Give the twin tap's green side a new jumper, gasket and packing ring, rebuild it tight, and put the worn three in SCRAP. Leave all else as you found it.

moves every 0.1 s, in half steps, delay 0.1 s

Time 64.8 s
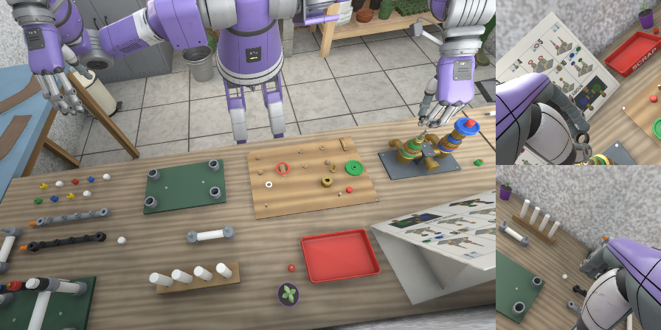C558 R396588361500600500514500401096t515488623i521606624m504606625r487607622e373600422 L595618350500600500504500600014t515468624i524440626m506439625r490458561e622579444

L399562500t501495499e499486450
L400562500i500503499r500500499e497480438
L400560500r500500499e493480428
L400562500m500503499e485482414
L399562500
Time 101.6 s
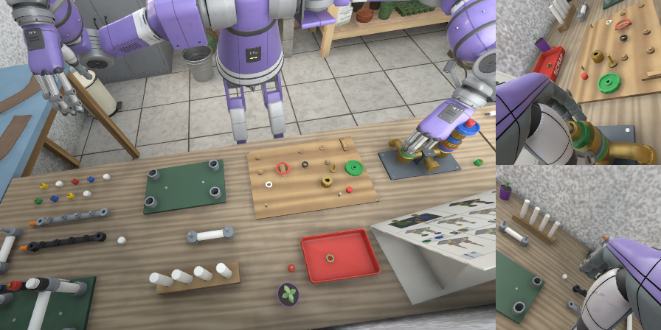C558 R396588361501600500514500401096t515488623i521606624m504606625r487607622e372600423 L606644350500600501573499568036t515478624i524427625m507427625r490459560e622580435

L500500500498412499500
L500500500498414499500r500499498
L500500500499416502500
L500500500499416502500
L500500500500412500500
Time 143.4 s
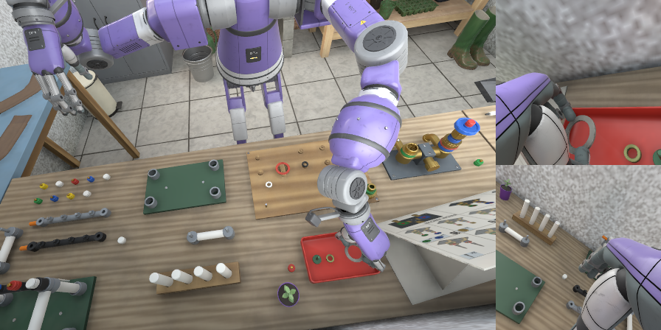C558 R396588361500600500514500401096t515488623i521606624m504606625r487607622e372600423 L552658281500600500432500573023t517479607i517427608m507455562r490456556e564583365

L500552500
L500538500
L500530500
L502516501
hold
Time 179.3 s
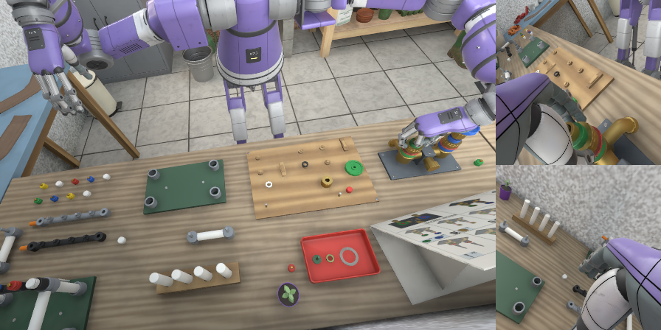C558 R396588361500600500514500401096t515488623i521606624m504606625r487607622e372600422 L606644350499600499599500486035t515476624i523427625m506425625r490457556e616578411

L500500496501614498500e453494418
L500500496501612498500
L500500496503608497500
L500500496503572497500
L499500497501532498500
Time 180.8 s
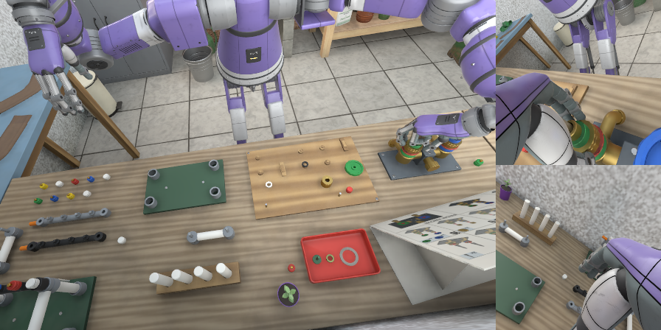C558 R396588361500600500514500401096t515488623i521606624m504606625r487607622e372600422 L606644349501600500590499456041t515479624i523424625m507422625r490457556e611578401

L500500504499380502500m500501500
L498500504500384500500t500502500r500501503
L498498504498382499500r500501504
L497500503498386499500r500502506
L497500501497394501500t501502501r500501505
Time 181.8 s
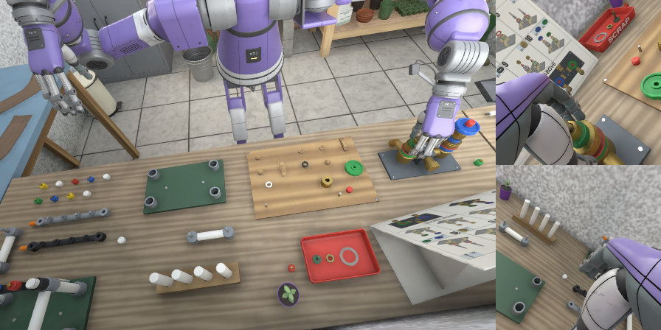C558 R396588361500600500514500401096t515488623i521606624m504606625r487607622e372600422 L605644350500600501518499598046t515484625i523423625m507423625r490460565e622582445

L500500500498414499500
L499500497498410499500
L500498496498400499500e503482441
L500500496500388500500
L502498496501384498500e488468387
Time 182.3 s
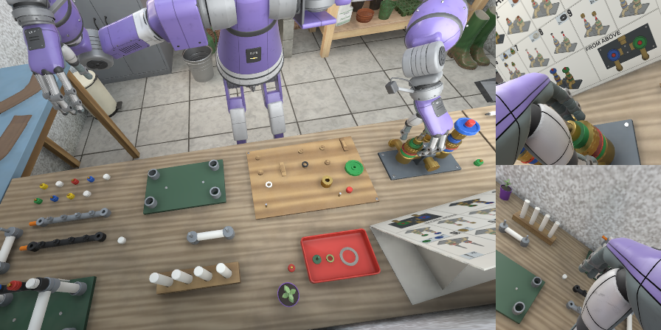C558 R396588361500600500514500401096t515488623i521606624m504606625r487607622e372600422 L605644350499600500441500581046t515484625i523423625m507423625r490460566e622581440

L501502498501384498500
L503498497501382498500e467474379
L501500498502382501500
L501498498502382501500
L500500500502382501500e462500419
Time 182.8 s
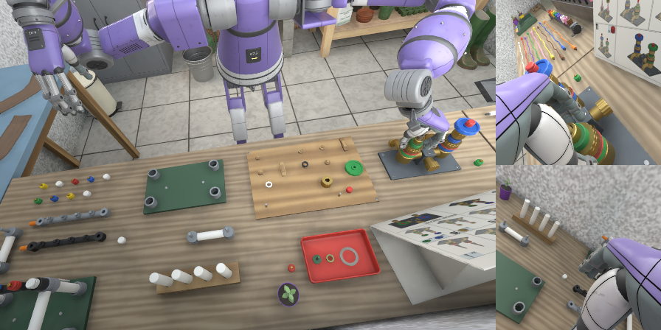C558 R396588361500600500514500401096t515488623i521606624m504606625r487607622e372600422 L605644349500600499400500491046t515484625i523423625m507423625r490460566e616575412

L500502500503382499500
L501500498503384499500e462498439
L500500500502420501500
L501498498500464500500
hold
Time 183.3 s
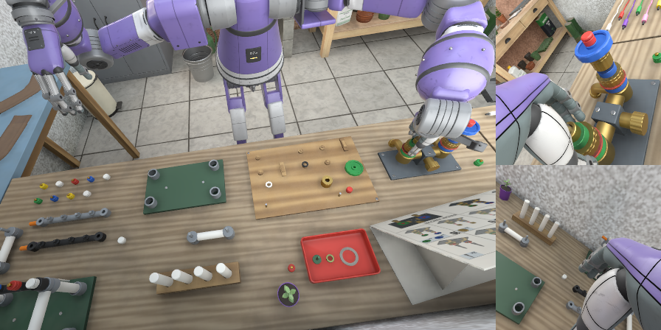C558 R396588361500600500514500401096t515488623i521606624m504606625r487607622e372600423 L605644349500600500443500418046t515484625i523423625m507423625r490460566e608575396

L500500500
Lt500498500i500501500m500502500
Lt500495500i500505500m500505500
Lt500495500
L500500500500502500500t500495500i500505500m499500500
Lt500499500i500501500m500501500
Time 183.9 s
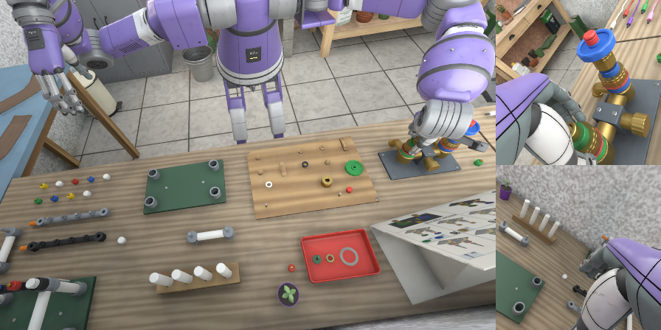C558 R396588361500600500514500401096t515488623i521606624m504606625r487607622e373600423 L605644349500600500444500417039t515480625i523426625m507425625r490460566e608576396

L500500500500504500500t500494499i500503500m500504499r500500499
L500500500500508500500t500487497i499506499m500508498r500500497
L500500500500540500500t500486497i499507499e509488515
L500500500500582500500t500485496i499509498m500509497r500500497
L497500501500610500500m500509498r500500497
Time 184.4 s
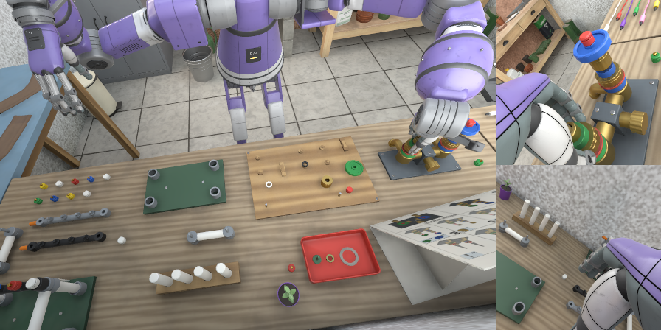C558 R396588361500600500514500401096t515488623i521606624m504606625r487607622e372600422 L605644349500600500435500424035t516477624i523428626m506426625r490460563e608575397

L497500501500618500500t500484496m500509498e536488566
L499500502500616500500t500483496m500509498r500500497
L499500502500618500500
L499500502499616502500r500499497
L499500502499616502500
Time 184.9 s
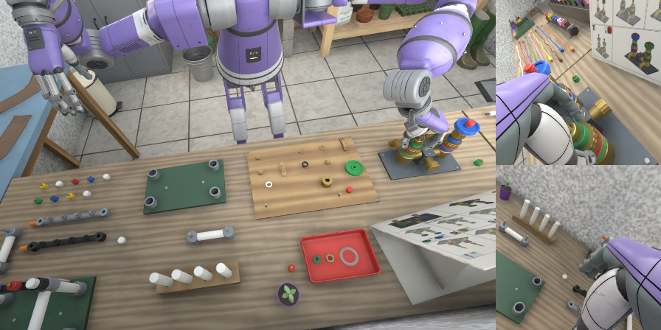C558 R396588361501600500514500401096t515488623i521606624m504606625r487607622e372600422 L605644349500600500401500515035t516478624i523428625m506427625r490460559e617573414

L501500503500616500500
L500500504500616500500r500499499
L503500503499606502500
L503500503499598502500
L503500503499590502500i499509498r500499499
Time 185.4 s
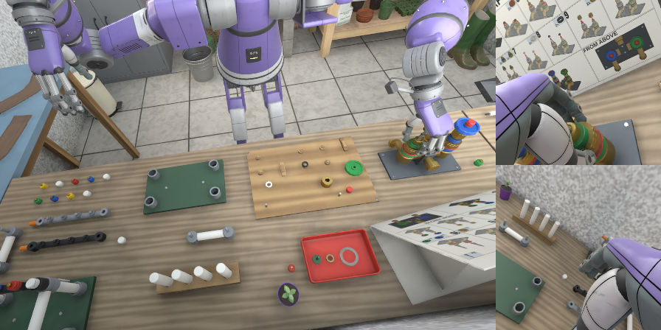C558 R396588361501600500514500401096t515488623i521606624m504606625r487607622e372600422 L605644349500600501459500591035t516477624i523428625m506427625r490458557e622581441

L504502502501584503500
L504500502501584503500
L504500502501582503500
L504502500501582503500
L504500500502586501500
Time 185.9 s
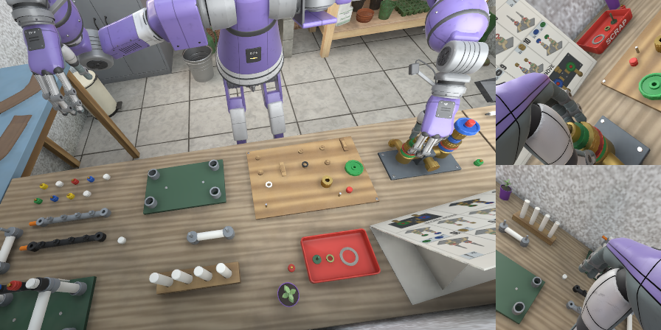C558 R396588361500600500514500401096t515488623i521606624m504606625r487607622e372600422 L605644350501600500534499594035t516477624i523428625m506427625r490457556e622582444

L504500500502594501500
L504500500501606503500
L505500498501614503500e483488387
L503500497501618503500
L503500497502618501500t498484496m500510497
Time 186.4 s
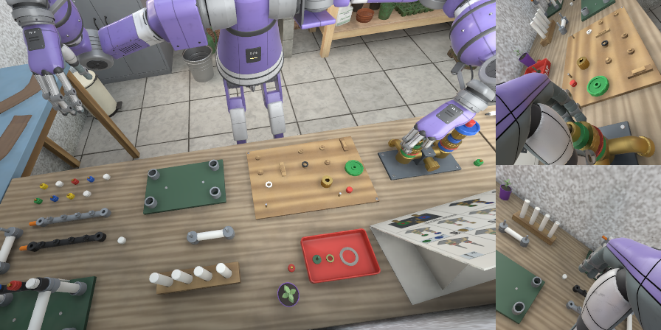C558 R396588361500600500514500401096t515488623i521606624m504606625r487607622e372600422 L605644350500600500593500536035t516477624i524428625m506427625r490457556e620579425

L502500496502618501500e456500387
L502500496503618499500
L500498496503616499500e450494410
L500500496503616499500e453486429
L500498496503618499500
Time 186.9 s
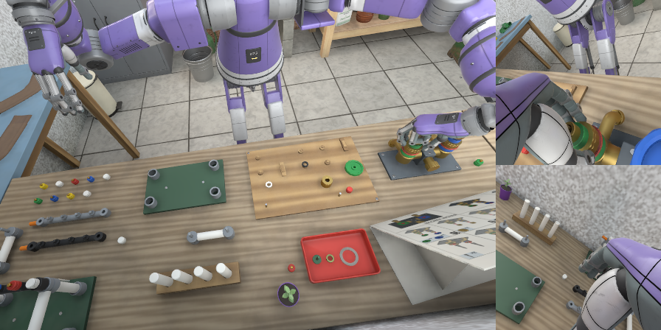C558 R396588361500600500514500401096t515488623i521606624m504606625r487607622e372600422 L606645350500600499578500438035t515477624i524428625m507426625r490457556e610578400

L499498497503588499500
L499498497501546498500
L499498497500512500500
hold
Lt501484496
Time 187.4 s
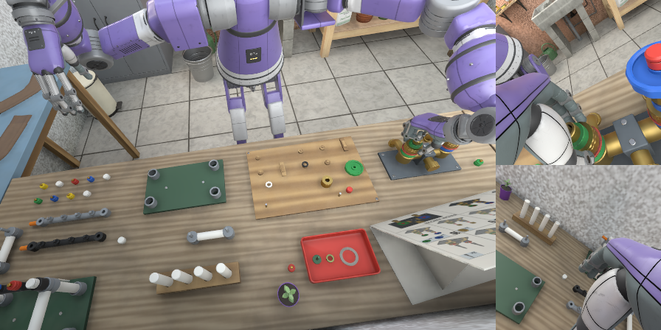C558 R396588361500600500514500401096t515488623i521606624m504606625r487607622e372600422 L606644349500600500528500404035t514477624i523428625m507426625r490457556e606576393

hold
Lt500493499i500504500m500505499
L498500499500498500500t499500500i500499500m500500501
L498500499500468500500t500501500m500499500e502498505
L500500500500424500500t500501500i500499500m500499500
L502500501500394500500t500502500i500498500m500498499
L501500503500384500500t500503500i499498500m500497500e539506559
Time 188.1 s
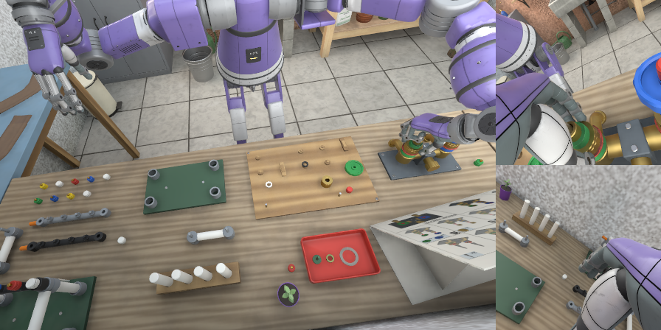C558 R396588361500600500514500401096t515488623i521606624m504606625r487607622e372600422 L606644349500600500550500413039t514479624i524425626m507424626r490457556e606577394

L501500503500380500500t500503500i499497500m500497500
L501500503500380500500
L500500504497384501500t500502500i500500499m500501500r500501502e547500606
L498498504497384501500i501500500r500502506
L497500503497384501500t501501500r500502506
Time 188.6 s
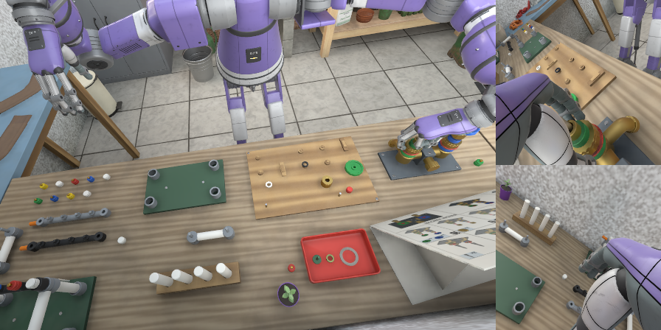C558 R396588361500600500514500401096t515488623i521606624m504606625r487607622e372600422 L606645349501600501600499499045t514482624i523423625m507421626r490457556e617578414

L497500501498384499500t501501500r500501505
L497500501498390499500r500501504
L497498501497402501500
L497498501497410501500r500500502
L496498498497414501500
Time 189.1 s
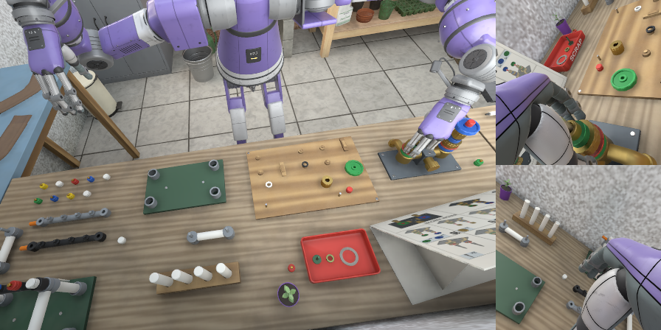C558 R396588361500600500514500401096t515488623i521606624m504606625r487607622e372600422 L606645350501600501557499582046t515484624i524422626m507423626r490460565e622581439

L496500498499418502500r500500501
L498500499499418502500
L498500499500414500500
L499500497500412500500
L499500497498404499500
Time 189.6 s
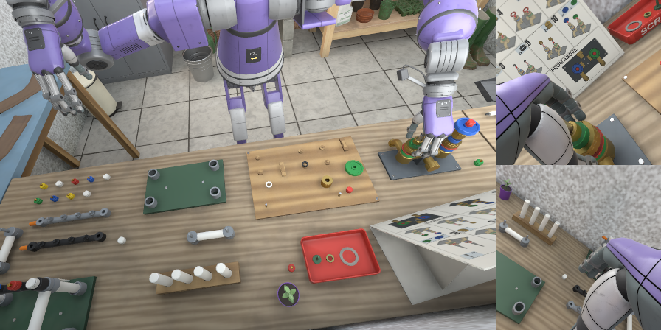C558 R396588361500600500514500401096t515488623i521606624m504606625r487607622e372600422 L605645350500600501488499599046t515484624i524422626m507423626r490460566e622582445

L502498496498394499500e499478422
L502498496498384499500
L502498494501380498500e483462378
L501504498503382499500
L501498498503380499500
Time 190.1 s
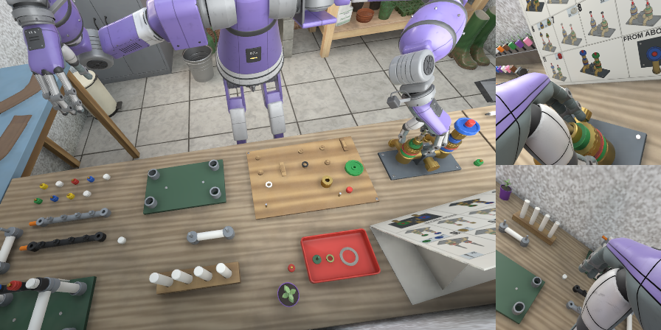C558 R396588361500600500514500401096t515488623i521606624m504606625r487607622e372600422 L605645349499600499413499549046t515484624i524422626m507423626r490460566e620577426

L500500500503382499500e460490397
L501500498503382499500
L501500498502382501500
L500502500502380501500e465508438
L500500500500404500500e471494454
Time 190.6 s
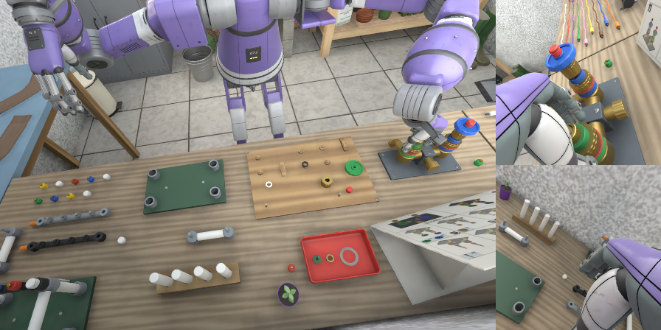C558 R396588361500600500514500401096t515488623i521606624m504606625r487607622e373600423 L605644349500600500414500449046t515484624i524422626m507423626r490460566e611576402

L500498500501446498500
hold
hold
L500500500
Lt500495500i500505500m500506500
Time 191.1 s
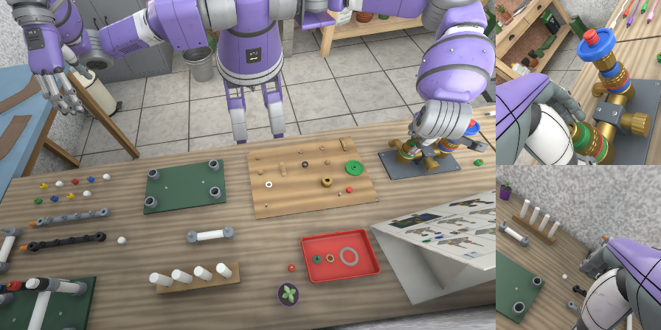C558 R396588361500600500514500401096t515488623i521606624m504606625r487607622e372600422 L605644349500600500444500417046t515484624i524422626m507423626r490460566e608575396

hold
Lt500495500i500506500m500506500
Lt500496500i500505500m500500499
L501500498499502502500t500497500i499502500m499504499
L501500498499504502500t501491498i499504499m499507498r500500498
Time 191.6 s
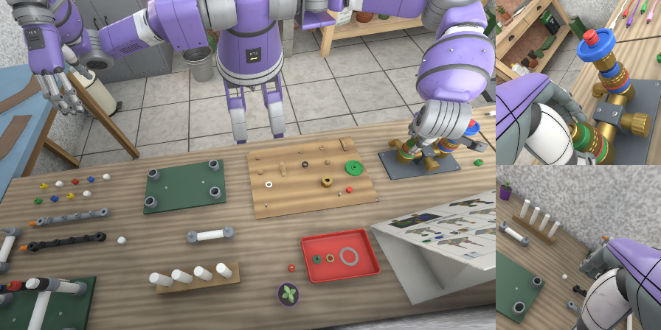C558 R396588361500600500514500401096t515488623i521606624m504606625r487607622e372600422 L605644349500600500443501418038t515480625i524428626m507426626r490460566e608575396

L500500500500526500500t501489498i499506499m500509498r500500497
L498500499498566499500m500508498r500500497
L498500499498600499500r500500497e527484546
L498500499500616500500t500489498i499506499r500500497
L498500499500616500500t500487497i499506498m500508497r500500497
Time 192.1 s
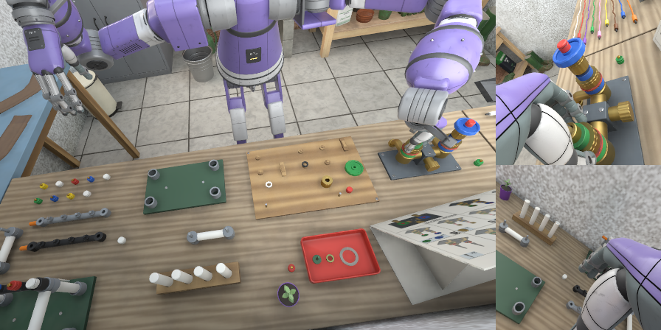C558 R396588361500600500514500401096t515488623i521606624m504606625r487607622e372600422 L605644349500600500410500456036t516479624i524428626m506427626r490460562e611574401

L497500501500618500500t500485496i499507498m500509497r500500497e537502584
L497502501500618500500t500484496r500499497
L499500502500618500500
L501500503500616500500t499485497r500499498
L501500503500618500500
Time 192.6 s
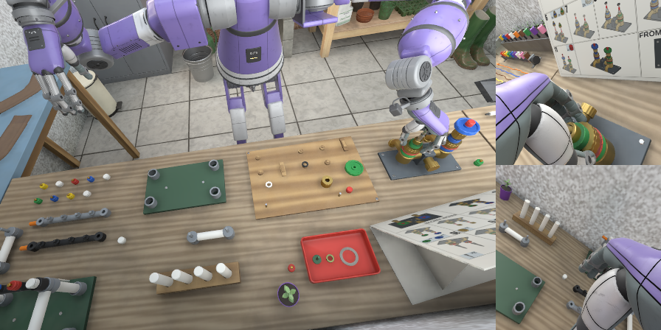C558 R396588361501600500514500401096t515488623i521606624m504606625r487607622e372600422 L605645349500600500416500555035t516478624i524428625m506427625r490459557e620575423

L501500503500610500500
L501500503500602500500r500498499
L503502503501594503500
L503502503501588503500
L504502502499584502500
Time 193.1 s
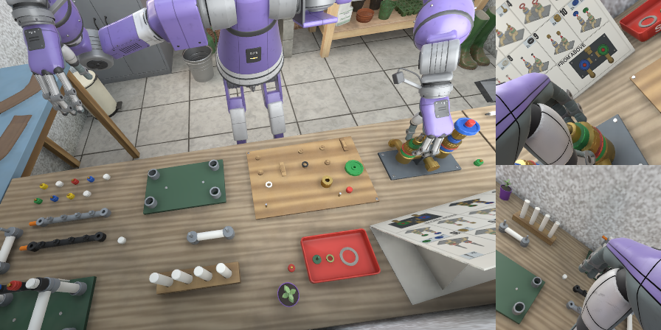C558 R396588361500600500514500401096t515488623i521606624m504606625r487607622e372600422 L605645350500600501493499600035t515478624i524428625m506427625r490457556e622582444

L504502502499580502500
L504502502502582501500
L504500502502584501500
L504500500502590501500
L504502500502602501500
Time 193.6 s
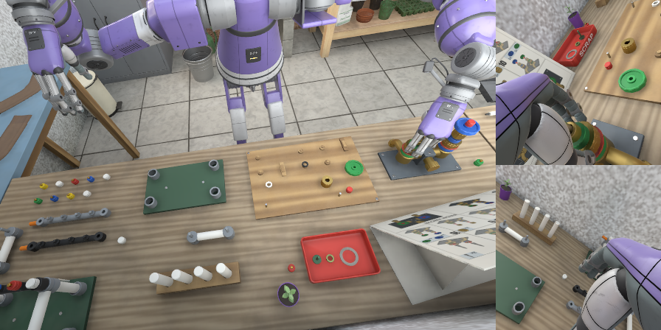C558 R396588361500600500514500401096t515488623i521606624m504606625r487607622e372600422 L605645350501600500561500579035t516477624i524427625m506427625r490457555e622581441

L503500499502612501500t498487496i499509498m501510497
L503500499504616502500e477488382
L501500498504620502500
L502500496502618501500
L501500498502620501500e453504392
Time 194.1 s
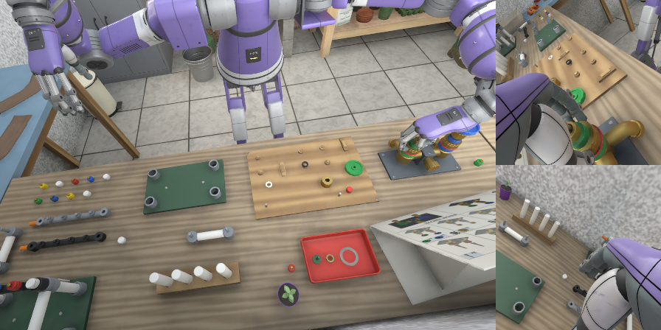C558 R396588361500600500514500401096t515488623i521606624m504606625r487607622e372600422 L606645350501600499600499493035t515477623i525428625m506426625r490457555e618578416

L501500498503620499500
L500498496503618499500e452492418
L500498496503616499500
L499498497503606497500
L499498497503564497500
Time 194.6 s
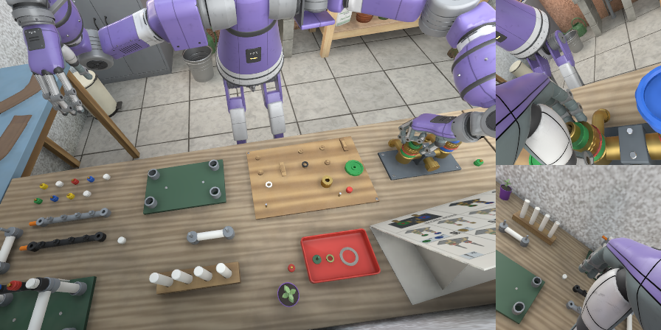C558 R396588361500600500514500401096t515488623i521606624m504606625r487607622e372600422 L606645349499600499545499411035t514477623i525428625m506426625r490457555e607578395

Lt501486498
hold
hold
L498498499500498500500t501491498i499505499m500507498
L498500499500490500500t500498500i500501500m500502500
L500500500500454500500t500501500i500499500m500499500e506502507
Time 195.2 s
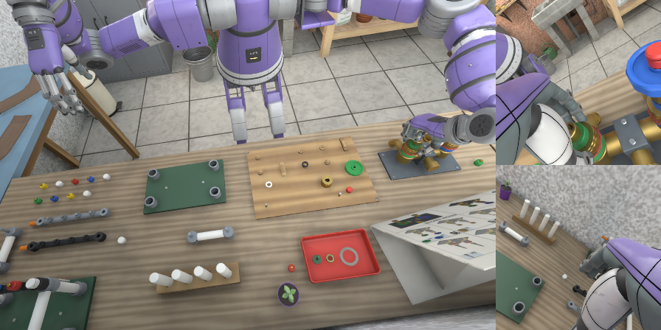C558 R396588361500600500514500401096t515488623i521606624m504606625r487607622e372600422 L606645349500600500528500404035t513478624i525428625m506426625r490457555e606577393

L500500500502414501500t500501500i500499500m500499500
L500500500502392501500t500502500i500498500m500498500
L499500502500386500500t500502500i500498500m500498500e539504563
L499498502499386502500t500503500i500497500m500497500
L499498502499384502500i499498500m500499500
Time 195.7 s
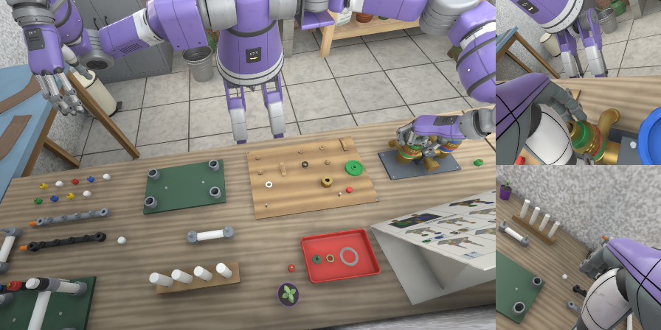C558 R396588361500600500514500401096t515488623i521606624m504606625r487607622e372600422 L606645349501600500583499444041t513480624i525425625m507423626r490457555e611579400

L501500503499386502500t501502500i499499500r500502503e543500602
L499500502498388499500r500501505
L497500503498390499500t502501500r500501505
L497500503499388502500t501501500r500501506
L497498501497394501500r500501505
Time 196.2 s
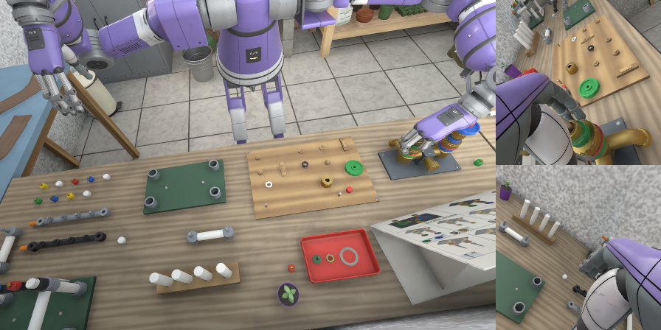C558 R396588361500600500514500401096t515488623i521606624m504606625r487607622e372600422 L606645350501600501592499540045t514483624i524423625m507422626r490458560e620579426

L497500501498402499500r500501504
L496500500498412499500
L496498500499418502500
L497498501499418502500
L498500499500418500500
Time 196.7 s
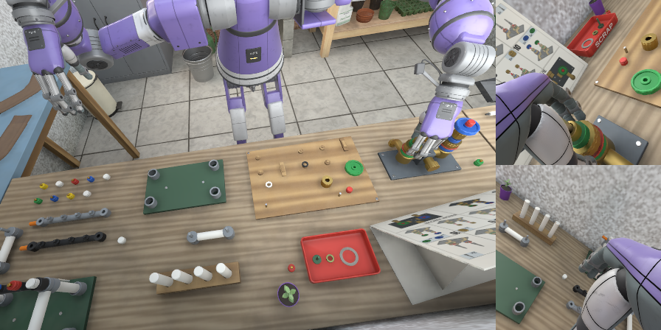C558 R396588361500600500514500401096t515488623i521606624m504606625r487607622e372600422 L605645350500600501531499595046t515483624i524423625m507422626r490460566e622582444

L499500497500416500500
L500500496498412499500
L501500498498404499500
L501500498498398499500e501484429
L500498496498390499500
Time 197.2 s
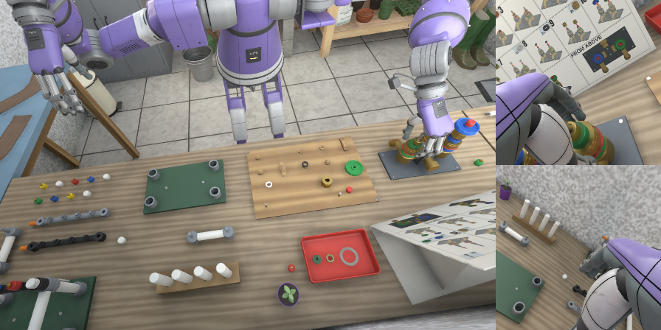C558 R396588361500600500514500401096t515488623i521606624m504606625r487607622e372600422 L605645350500600501458499591046t515483624i524423625m507422626r490460566e622582441

L502498494501386498500e485474388
L501502498502384501500
L501500498503384499500e467482385
L501500498503384499500
L501498498501388498500
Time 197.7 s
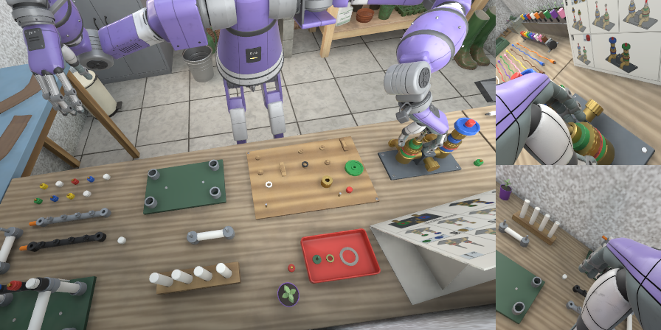C558 R396588361500600500514500401096t515488623i521606624m504606625r487607622e372600422 L605645349499600499401499516046t515483624i524423625m507422626r490460566e618577416

L500500500500424500500e473500444
L499500502502468501500
L499500502
hold
hold
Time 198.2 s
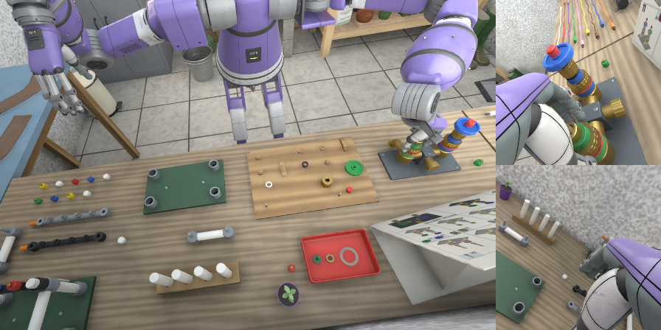C558 R396588361500600500514500401096t515488623i521606624m504606625r487607622e372600422 L605645349500600500407500463046t515483624i524423625m507422626r490460566e613576404

hold
Lt500495500i500505500m500506499
hold
Li500505500m500506500
Lt500496500i499499500m500499500
L500500500500504500500t501495499i499503500m500503499
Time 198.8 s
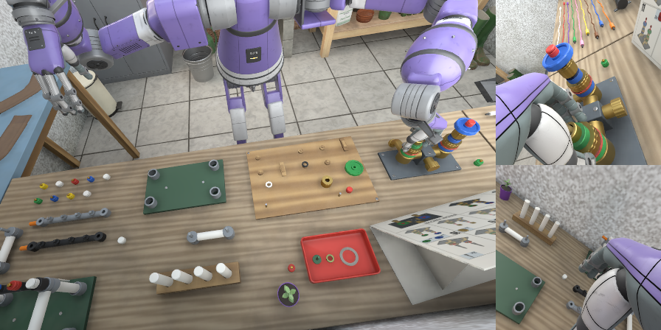C558 R396588361500600500514500401096t515488623i521606624m504606625r487607622e372600422 L605645349500600500407500463038t515480624i524427625m507426626r490460566e613576404

L500500500500508500500t502483496i499509498m499509497r500500498
L500500500500524500500t503473492i499515497m499515495r500500497
L500500500500544500500t502471491i498515496m499515495
L500500500498570499500t502470491i498516496m500516495r500500497
L500500500498588499500r500500497
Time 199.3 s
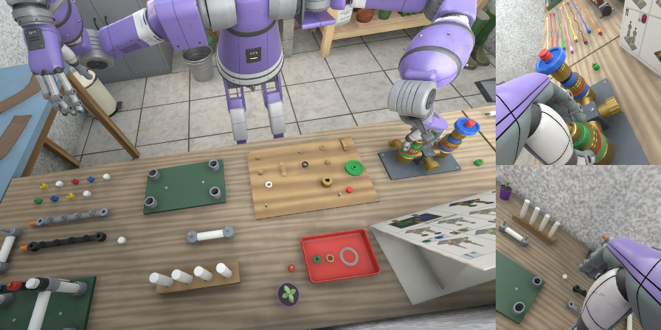C558 R396588361500600500514500401096t515488623i521606624m504606625r487607622e372600422 L605645349500600500402500479034t515477624i524428625m505427625r490460563e614576407

L499500502500598500500t502470490e529502583
L499500502500602500500r500500497
L499500502500600500500
L501500503500600500500t502472491i498514497m500514496r500499497
L501500503500602500500
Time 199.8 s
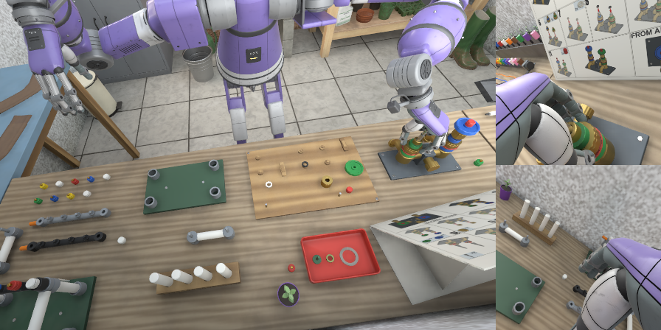C558 R396588361500600500514500401096t515488623i521606624m504606625r487607622e372600422 L605645349500600500419500558034t515477624i524429625m505428625r490459559e621578428

L501500503500602500500t501474492
L502502501500594500500t501476493i498513497m501513496r499499499
L502502501499588502500t500477494
L502502501501586503500t500478494i498512497m501512496r500499499
L502502501502582501500t500479494i498511497m500511496
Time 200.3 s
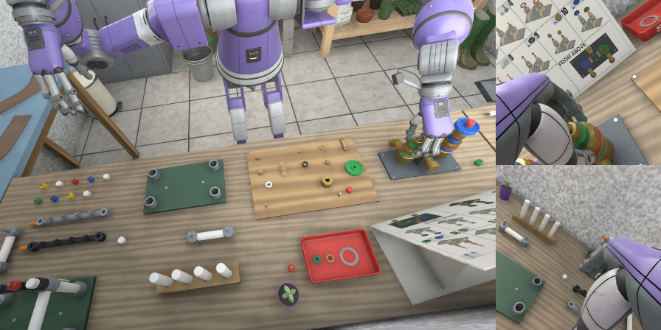C558 R396588361500600500514500401096t515488623i521606624m504606625r487607622e372600422 L605645350500600500491500600034t515477624i524428625m506427625r490458556e622582445

L502502501500580500500
L502500501500572500500t500478494
L502500501502562501500t501474492i498514497m500514496
L502500501502558501500t501471491i498516496m500515495
L502500501502560501500t501471490e501488455
